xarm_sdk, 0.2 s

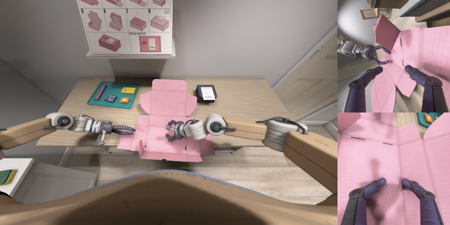R 365 6 866, 34 52 -79, 94 -15 31, 34, tips 0 -25 145, 0 26 147. L 335 202 913, 3 -91 -42, 12 42 -90, 50, tips 0 33 146, 0 -33 146. Base. Head 0 56. Camera 86 2 1472, 56 0 -83, 0 -100 0
right.set_servo_cartesian([364.8, 6.0, 865.6, 158.7, -32.5, 92.8])
right.set_gripper_position(231)
right.move_thumb(0.0, -25.2, 145.2)
right.move_index(0.0, 25.8, 146.6)
left.set_servo_cartesian([335.2, 202.0, 913.4, -115.0, 6.9, 178.6])
left.set_gripper_position(334)
left.move_thumb(0.0, 33.5, 145.8)
left.move_index(0.0, -32.7, 146.5)
base.move(0.0, 0.0, 0.0)
head.move(0.1, 56.0)

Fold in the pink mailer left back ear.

right.set_servo_cartesian([362.2, 4.9, 859.5, 158.5, -32.0, 93.0])
right.set_gripper_position(316)
right.move_thumb(0.0, -37.8, 148.3)
right.move_index(0.0, 26.4, 146.8)
left.set_servo_cartesian([390.1, 212.3, 901.7, -115.5, 11.3, 180.5])
left.move_thumb(0.0, 33.3, 146.0)
left.move_index(0.0, -32.5, 146.4)
